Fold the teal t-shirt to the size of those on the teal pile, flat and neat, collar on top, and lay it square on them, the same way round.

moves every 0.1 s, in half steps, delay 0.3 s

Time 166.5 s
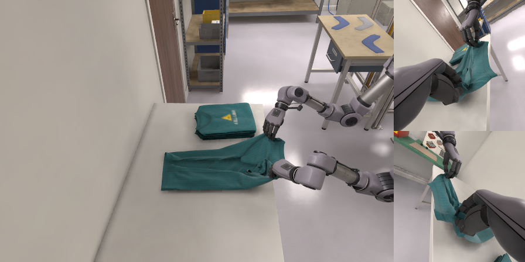C543 R581730485485597479443474422000t516547620i522563626m505561626r488557622l470555610e673715498 L573729422488597523544526414000t515452619i522439625m505439626r489446622l470445609e663715392

R495440502490506506500 L494440499511500506500
R493442501493504505500 L491444500509500505500
R492446502493504505500 L491446500508500502500
R492452502493504505500 L491450500508500502500
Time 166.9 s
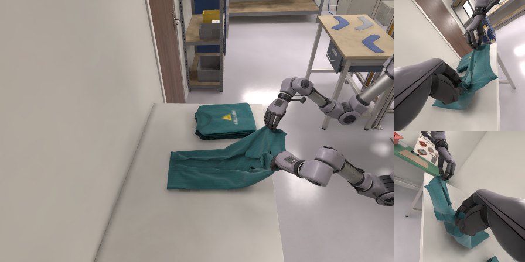C543 R580716485478594473441465427000t516547620i522563626m505561626r488556622l470555610e673715502 L573715422483594531544535417000t514451619i522439625m505438626r489446622l470445609e661714388

R490454502495502504500 L491454500507498504500i498527488
R490458502495502504500 L491460500505498503500
R492464502495502504500 L491464500505500503500
R492468502496502503500 L491468500m500515493
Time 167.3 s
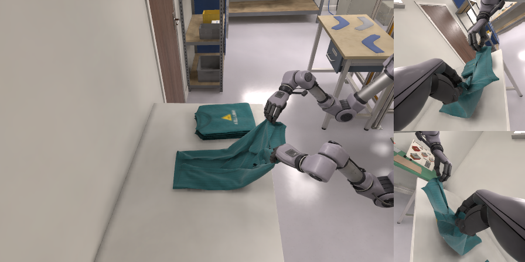C543 R578704485474591469441459431000t516547620i522563626m505562626r488556622l470555610e670713505 L571704422481591537543541420000t514451619i522439625m505438626r489446622l470445609e656712385

R493472501496500503500 L493472501504500502500
R493474501 L493474501504500502500
R493478501498502504500 L493478501504500502500
R493480501 L494480499
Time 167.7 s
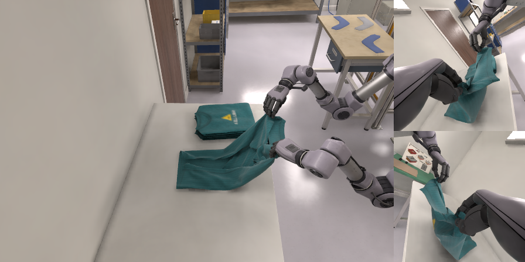C543 R576697486471590466441456433000t516547620i522563626m505562626r488556622l470555610e667711507 L569696422480590539543544421000t514451619i522439626m505439626r489446622l470445609e653710384

R496488500 L496488500
hold
hold
hold
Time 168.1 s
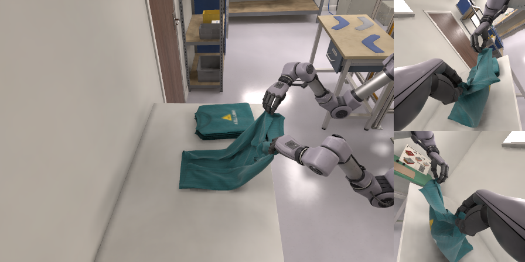C543 R574692486470589465441454433000t516547620i522563626m505562626r488556622l470555610e664709508 L567692422479589541542546422000t514451619i522439626m505439626r489446622l470445609e650708383

hold
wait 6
B496500500
B484500500
B469500500
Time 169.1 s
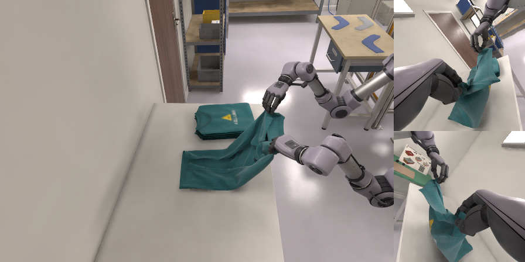C543 R574692486470589465441454433000t516547620i522563626m505562626r488556622l470555610e664709508 L567691423479589541542546422000t514451619i522439626m505439626r489446622l470445609e650708383

B455500500
L507502499 B446500501
B443501501
B445501500
